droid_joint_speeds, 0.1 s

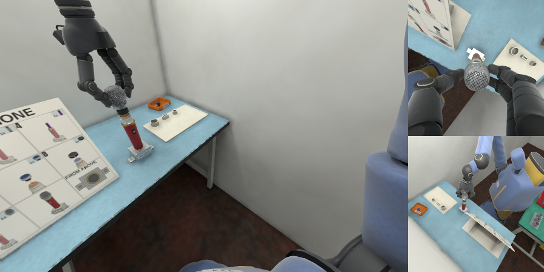R joints 151 3 -115 103 -53 55 -143, 572 175 1024, 0 -1 -100, 93 -38 1, 45, tips 0 -35 176, 15 33 178, -15 34 178. Torso joints 369. Base. Camera 137 -17 1195, 75 -14 -65, -18 -98 0

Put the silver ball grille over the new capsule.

[-0.09, 0.00, 0.01, 0.08, 0.04, -0.14, 0.07, 0.80, 0.000, 0.000, 0.000, 0.000, 0.000, 0.000, 0.000, 0.000, 0.000, 0.000, 0.000, 0.000, 0.00]
